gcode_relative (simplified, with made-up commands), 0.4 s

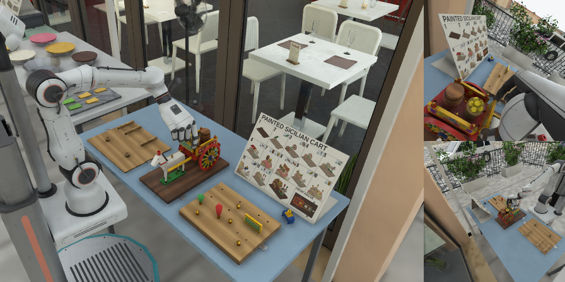R 490 -81 162, 12 2 -99, 14 -99 0, 48, tips 21 20 177, 21 113 178, 9 64 89, -14 61 80, -31 59 72. Base. Camera -170 -1114 1048, 50 64 -59, 80 -59 3

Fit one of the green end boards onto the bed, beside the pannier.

G91 G1 X0.4 Y-0.3 Z-9.2 A0.0 B0.0 C0.5 S32.9
